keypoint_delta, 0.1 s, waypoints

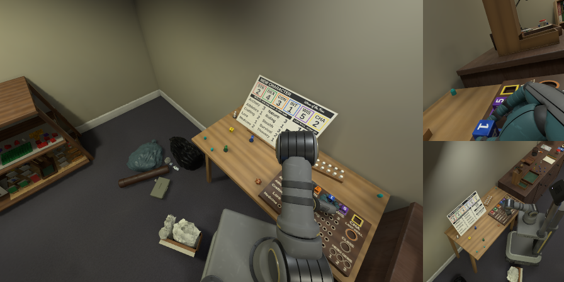R 514 695 218, 67 45 58, 66 -1 -75, 9, tips 12 24 104, 13 53 105, 6 37 53. Base. Camera 1484, 0 80 61, 100 0 0

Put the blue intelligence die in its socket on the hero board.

R500505499505500494493500508t502510497i502491498m500500500 B501500500
